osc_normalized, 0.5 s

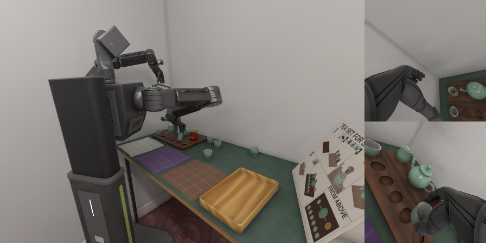R 462 -174 82, 0 0 -100, 98 -20 0, 41, tips 12 11 104, 20 64 105, 5 64 105, -8 35 47, -18 35 42. L 568 -18 439, 0 0 -100, -100 0 0, 81, tips 13 10 103, 18 -89 104, 3 -90 105, -11 -90 102, -24 -88 86. Base. Camera -581 -550 483, 91 31 -27, 30 -95 -6

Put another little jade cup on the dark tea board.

[0.317, 0.530, -0.009, 0.010, -0.002, 0.083, 0.35, 0.000, 0.000, 0.000, 0.000, 0.000, 0.000, 0.000, 0.000, 0.000, 0.000, 0.000, 0.000, 0.000, 0.000, 0.000, -0.001, 0.003, 0.000, 0.000, 0.000, 0.000, -1.00, 0.000, 0.000, 0.000, 0.000, 0.000, 0.000, 0.000, 0.000, 0.000, 0.000, 0.000, 0.000, 0.000, 0.000, 0.000, 0.000, 0.000, 0.000]
